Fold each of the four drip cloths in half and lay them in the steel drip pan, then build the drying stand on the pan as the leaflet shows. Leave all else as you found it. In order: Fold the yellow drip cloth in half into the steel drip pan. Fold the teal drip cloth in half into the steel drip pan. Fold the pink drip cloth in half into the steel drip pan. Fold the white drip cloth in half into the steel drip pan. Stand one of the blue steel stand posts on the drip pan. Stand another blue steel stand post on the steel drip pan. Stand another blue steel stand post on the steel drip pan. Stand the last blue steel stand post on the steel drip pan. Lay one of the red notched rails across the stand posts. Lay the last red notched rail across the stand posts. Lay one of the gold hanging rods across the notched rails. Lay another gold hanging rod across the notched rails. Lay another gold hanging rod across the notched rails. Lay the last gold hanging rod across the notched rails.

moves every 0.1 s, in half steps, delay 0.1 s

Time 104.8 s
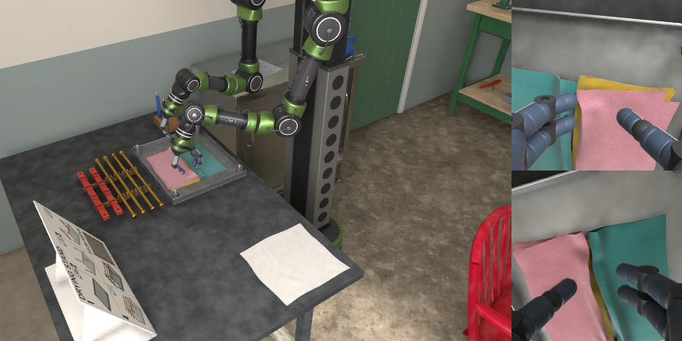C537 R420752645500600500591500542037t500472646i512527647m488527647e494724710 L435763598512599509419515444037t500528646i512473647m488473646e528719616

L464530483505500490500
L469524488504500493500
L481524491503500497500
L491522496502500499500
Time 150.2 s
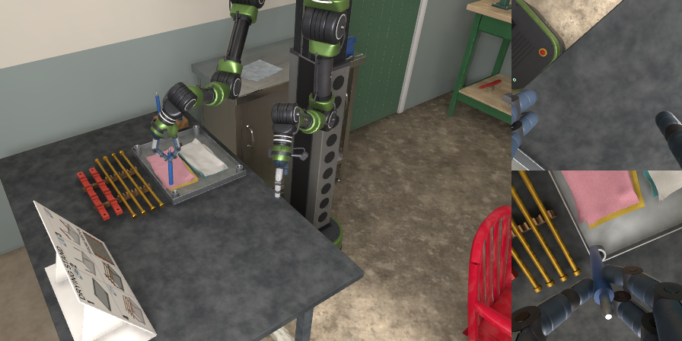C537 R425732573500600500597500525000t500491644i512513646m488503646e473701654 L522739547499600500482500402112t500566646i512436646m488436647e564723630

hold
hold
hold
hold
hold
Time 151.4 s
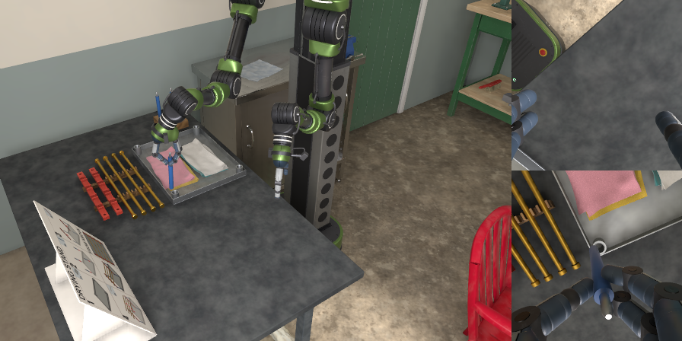C537 R426733571501600500597499525000t500490644i512513646m488503646e473700653 L522739547499600500482500402112t500566646i512436646m488436647e564723630

R501508502500500494500
R501508502502500491500
R501506502502500491500
R499506502
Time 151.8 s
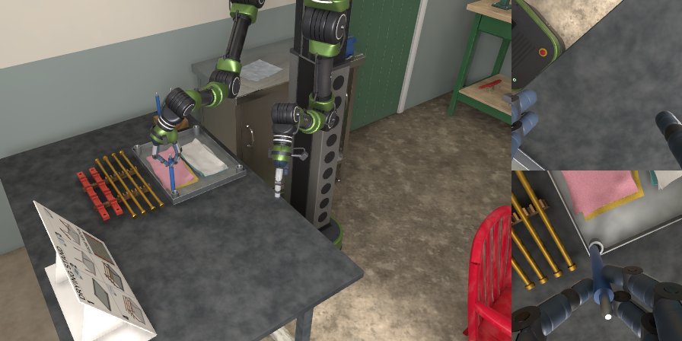C537 R426735571506600501597494525000t500490644i512513646m488503646e472700652 L522739547499600500482500402112t500566646i512436646m488436647e564723630

R499506502500500494500
hold
hold
hold
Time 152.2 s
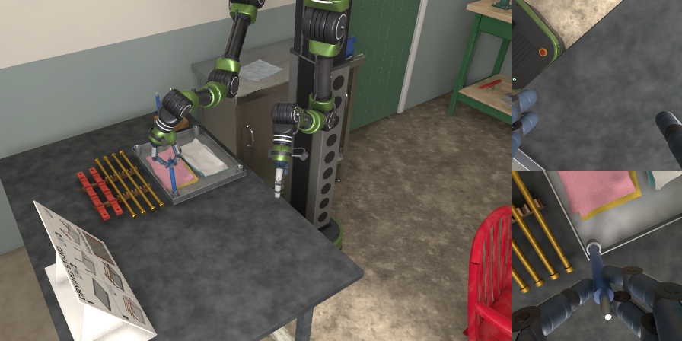C537 R426736571508600501596492525000t500490644i512513646m488503646e471699652 L522739547499600500482500402112t500566646i512436646m488436647e564723630

R502500501
R504502501
R504504501
R502506501
R502508501
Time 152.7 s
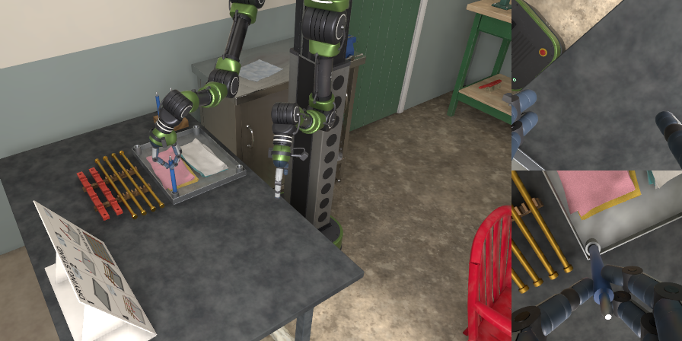C537 R426737570508600501596492525000t500490644i512513646m488503646e471699652 L522739547499600500482500402112t500566646i512436646m488436647e564723630

R501510502
R501510502
R501512504
R501512504
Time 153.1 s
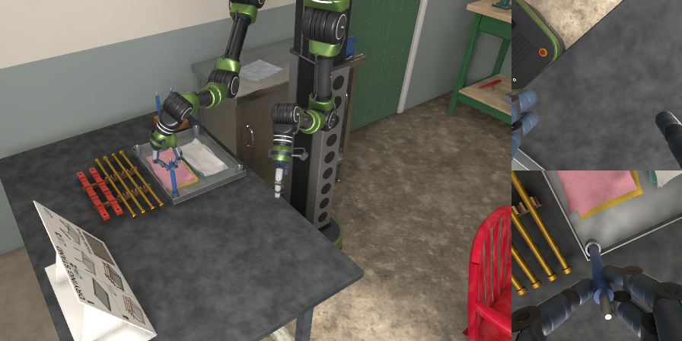C537 R426739570508600501596492525000t500490644i512513646m488503646e471699652 L522739547499600500482500402112t500566646i512436646m488436647e564723630

R501514504
R501516502
R501516502
R501516504
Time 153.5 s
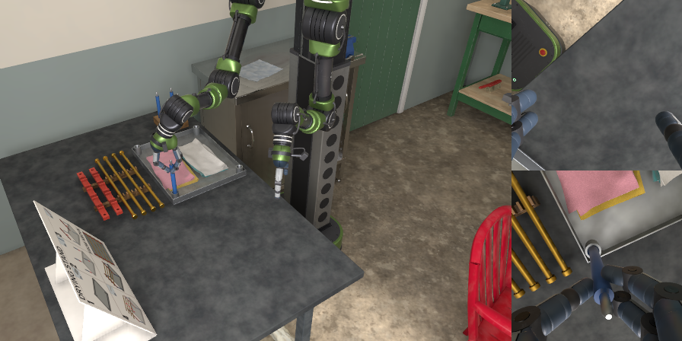C537 R426742570508600501596492525000t500490644i512513646m488503646e471700653 L522739547499600500482500402112t500566646i512436646m488436647e564723630

R501512504
R501508504
hold
hold
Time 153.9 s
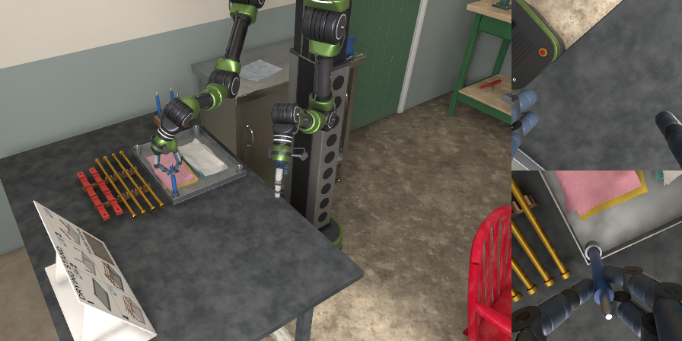C537 R426743570508600501596492525000t500490644i512513646m488503646e471700653 L522739547499600500482500402112t500566646i512436646m488436647e564723630

hold
R499502502
R499506502
R499510502
R499510504
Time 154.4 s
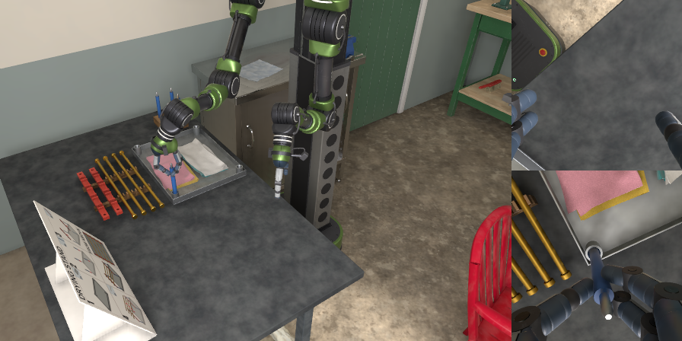C537 R426745570508600501596492525000t500490644i512513646m488503646e471700653 L522739547499600500482500402112t500566646i512436646m488436647e564723630

R501508504
R501506504
R501506502
R501506502
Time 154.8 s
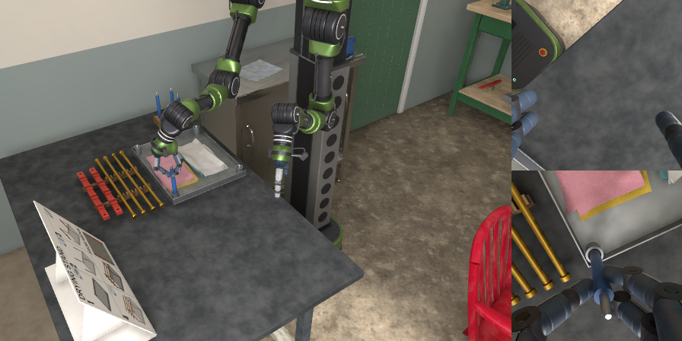C537 R426746570508600501596492525000t500490644i512513646m488503646e472701654 L522739547499600500482500402112t500566646i512436646m488436647e564723630

R501504502
hold
Rt500512495i500480490
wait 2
R501506504i500478489m500501500
R501508504
R501510504
R501512504i500480489
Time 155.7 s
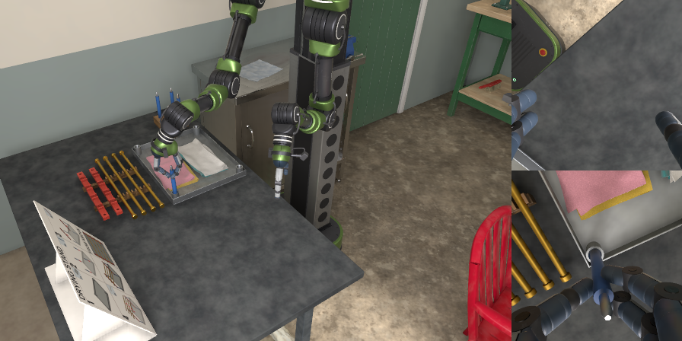C537 R426746570508600501596492525000t500490644i512513646m488503645e471700653 L522739547499600500482500402112t500566646i512436646m488436647e564723630

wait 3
R502508506
R502502506
R502500506
R501496504
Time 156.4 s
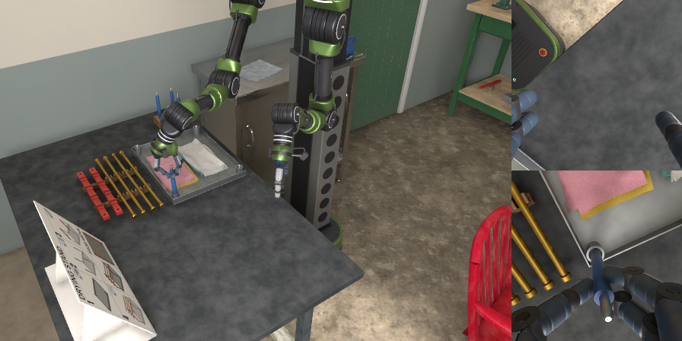C537 R426747570508600501596492525000t500491644i512513645m488503645e471700653 L522739547499600500482500402112t500566646i512436646m488436647e564723630

R501494504
R501492504
Ri500478490
hold
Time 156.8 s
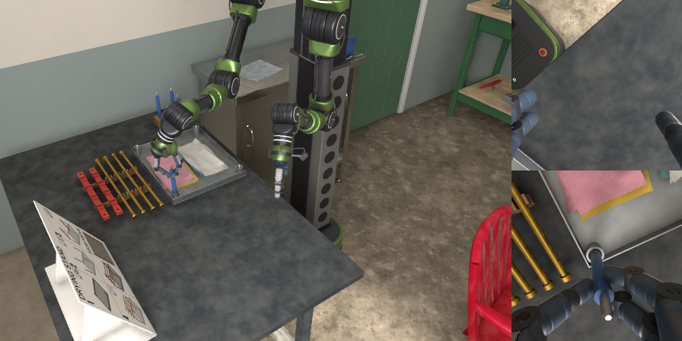C537 R426746570508600501596492525001t500491644i512513645m488504645e471701654 L522739547499600500482500402112t500566646i512436646m488436647e564723630

hold
hold
R501494502
hold
R501492502
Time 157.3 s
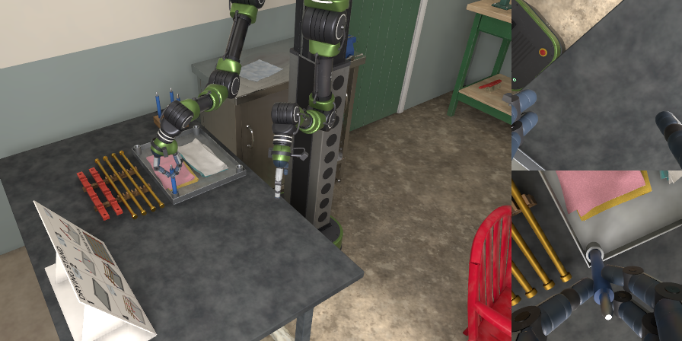C537 R426746570508600501596492525001t500491644i512513645m488504645e471700653 L522739547499600500482500402112t500566646i512436646m488436647e564723630

hold
R501494504
hold
hold
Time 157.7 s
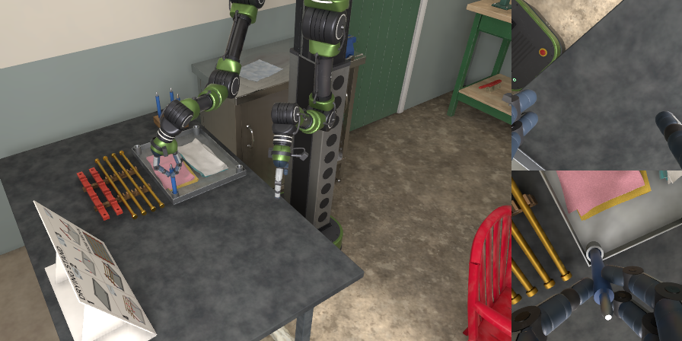C537 R426745570508600501596492525001t500491644i512513645m488504645e471700653 L522739547499600500482500402112t500566646i512436646m488436647e564723630

hold
R501500502t500516492i500474486m500497499
R501502502t500518491m500496498
R501504502i500473485
R501506504
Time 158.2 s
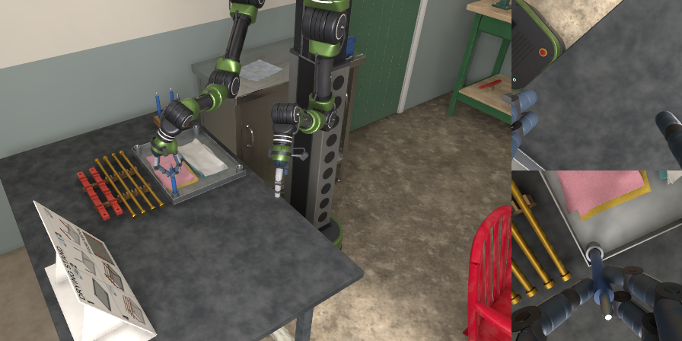C537 R426745570508600501596492525000t500491644i512513645m488503645e471700653 L522739547499600500482500402112t500566646i512436646m488436647e564723630

R501506504
R501508504
R501508502
R501510502
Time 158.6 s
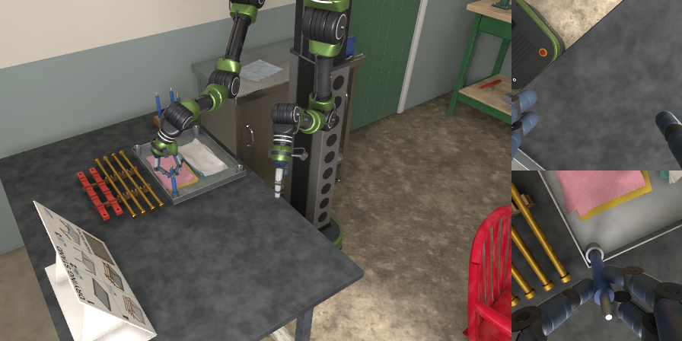C537 R426747570508600501596492525000t500491644i512513645m488503645e471701654 L522739547499600500482500402112t500566646i512436646m488436647e564723630

R501514502
R501516504
R501520504
R502522506i500475487m500497499
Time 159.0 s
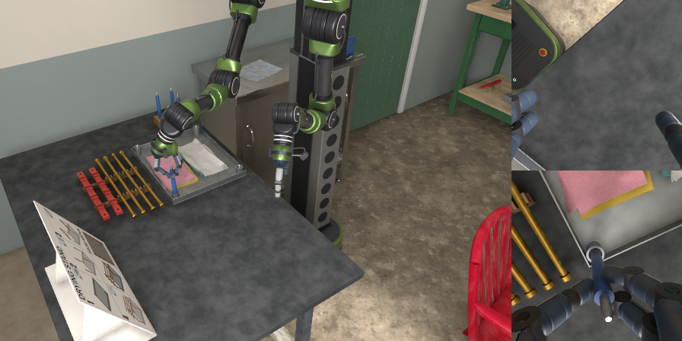C537 R426747570508600501596492525000t500491644i512513645m488503645e471700653 L522739548499600500482500402112t500566646i512436646m488436647e564723630

hold
Rt500519489i500481493m500487493
hold
hold
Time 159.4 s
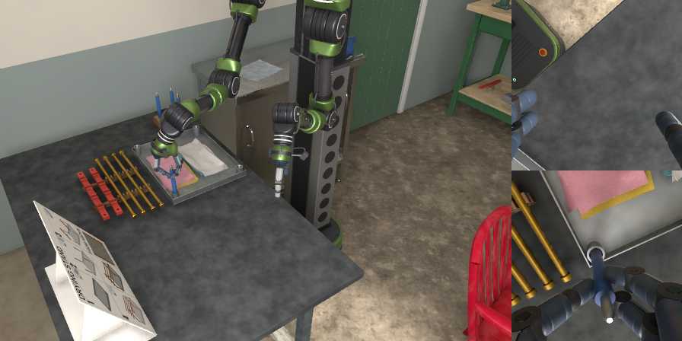C537 R426747570508600501597492525000t500492642i512514645m488502644e471700653 L522739548499600500482500402112t500566646i512436646m488436647e564723630

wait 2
R504512505
R504506505
R503500503
R503496503
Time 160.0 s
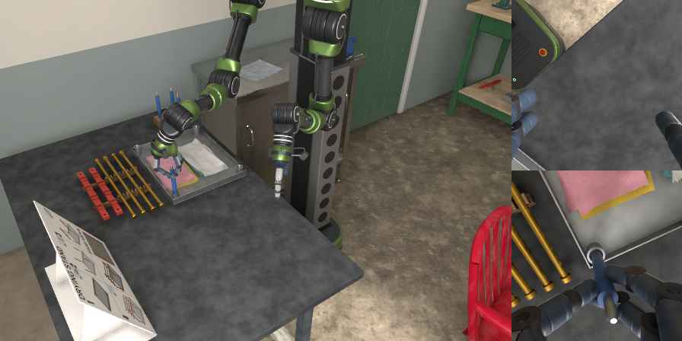C537 R426747570508600501596492525000t500493642i512515646m488501643e471700653 L522739547499600500482500402112t500566646i512436646m488436647e564723630

R503494503
R503494503
R503494503
hold
